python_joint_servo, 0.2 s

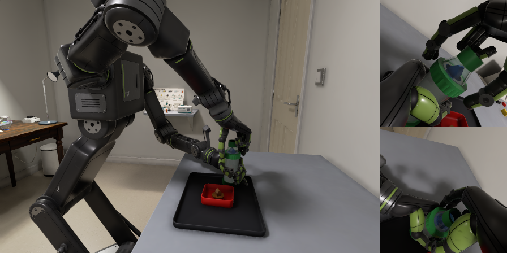R joints 112 38 -132 112 64 -28 51, 481 -106 117, -1 1 -100, 77 63 0, 68, tips 15 5 124, 24 88 126, 7 88 126, -10 41 66, -22 39 59. L joints 20 7 -49 84 16 -8 88, 490 -150 62, 10 -98 -15, -99 -10 0, 1, tips 12 -31 121, 17 -48 123, 4 -46 121, -13 -48 122, -28 -85 110. Torso joints 444. Base. Camera 435 -788 345, -13 97 -20, 99 14 0
right.servo_j([1.947, 0.668, -2.301, 1.947, 1.113, -0.484, 0.896])
right.gripper.move(0.068)
right.move_thumb(0.015, 0.005, 0.124)
right.move_index(0.024, 0.088, 0.126)
right.move_middle(0.007, 0.088, 0.126)
right.move_ring(-0.010, 0.041, 0.066)
right.move_little(-0.022, 0.039, 0.059)
left.servo_j([0.348, 0.128, -0.861, 1.461, 0.278, -0.148, 1.542])
left.gripper.move(0.001)
left.move_thumb(0.012, -0.031, 0.121)
left.move_index(0.017, -0.048, 0.123)
left.move_middle(0.004, -0.046, 0.121)
left.move_ring(-0.013, -0.048, 0.122)
left.move_little(-0.028, -0.085, 0.110)
torso.move(0.444)
base.move(0.000, 0.000, 0.000)

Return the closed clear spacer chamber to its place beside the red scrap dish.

right.servo_j([2.036, 0.600, -2.448, 1.886, 1.454, -0.275, 0.498])
right.move_ring(-0.010, 0.040, 0.065)
right.move_little(-0.021, 0.039, 0.059)
left.servo_j([0.348, 0.127, -0.862, 1.456, 0.279, -0.145, 1.543])
left.gripper.move(0.000)
left.move_thumb(0.012, -0.040, 0.119)
left.move_index(0.020, -0.036, 0.118)
left.move_middle(0.004, -0.047, 0.121)
left.move_little(-0.027, -0.085, 0.110)
